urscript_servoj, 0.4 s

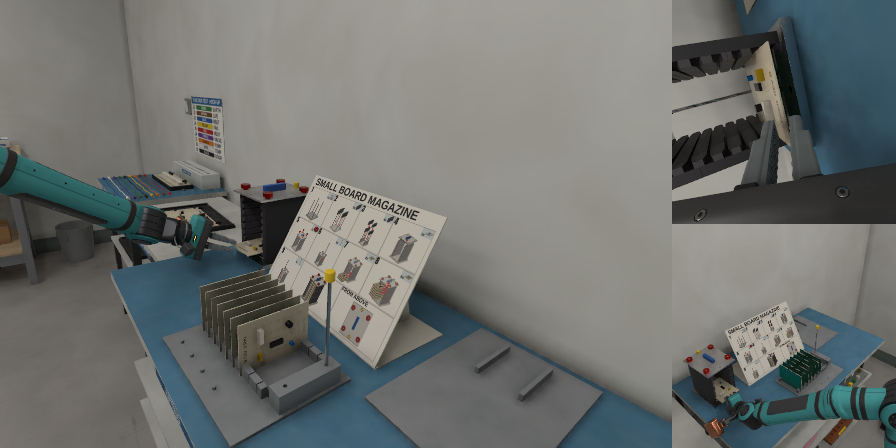R joints -11 5 118 75 -27 -156, 831 45 52, 87 -28 -40, -40 5 -92, 13. Base. Camera 268 -824 463, 72 61 -32, 66 -75 4
servoj([-0.1847, 0.0922, 2.0622, 1.3129, -0.4698, -2.7151])
rq_move(226)
set_base([0.000, 0.000, 0.0000])

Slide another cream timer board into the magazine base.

servoj([-0.1744, 0.1177, 2.0162, 1.3455, -0.4561, -2.7565])
set_base([0.000, 0.000, 0.0001])
